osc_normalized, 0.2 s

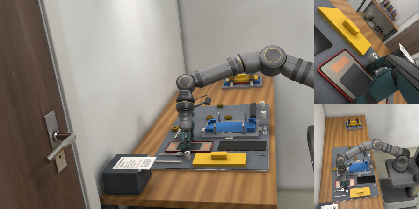R 577 129 784, 0 0 -100, 0 100 0, 81, tips 13 -9 103, 18 89 104, 3 89 105. Base. Camera 285 1287 1338, 30 -90 -31, -95 -27 -14

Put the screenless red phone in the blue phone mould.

[-0.001, -0.003, -0.007, 0.000, 0.000, 0.000, -1.00, 0.000, 0.000, 0.000, 0.000, 0.000, 0.000, 0.000, 0.000, 0.000, 0.000, 0.000, 0.000]
